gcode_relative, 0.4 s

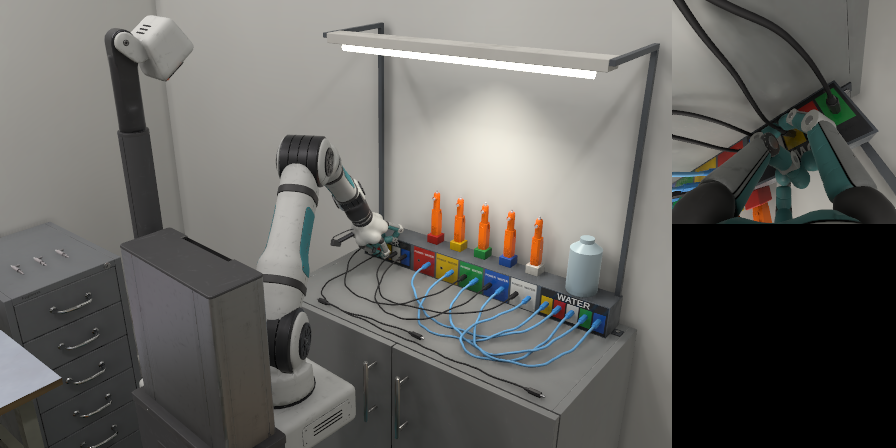R 701 317 43, 54 3 -84, 84 6 54, 39, tips 0 28 100, 9 -9 144, 16 21 108, -16 22 108, -7 -8 143. Base. Camera -586 -857 875, 63 67 -39, 72 -70 -3

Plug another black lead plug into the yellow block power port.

G91 G1 X-9.4 Y-0.3 Z-4.7 A0.0 B0.0 C0.0 S38.9
M100 (index) -1.1 -1.8 -0.3
M100 (little) 0.5 -2.6 -0.4
M100 (base) 0.4 0.1 0.0
